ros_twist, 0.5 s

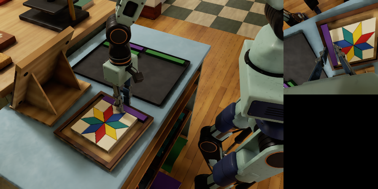R 457 94 52, 0 0 -100, 36 93 0, 28. Base. Camera 253 678 689, 17 -70 -70, -97 -23 0

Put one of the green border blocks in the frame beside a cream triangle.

twist: {linear: {x: -0.021, y: -0.088, z: 0.066}, angular: {x: 0.00, y: 0.00, z: 0.02}}
gripper: {position: 0.035}
cmd_vel: {linear: {x: 0.000, y: 0.000}, angular: {z: 0.000}}
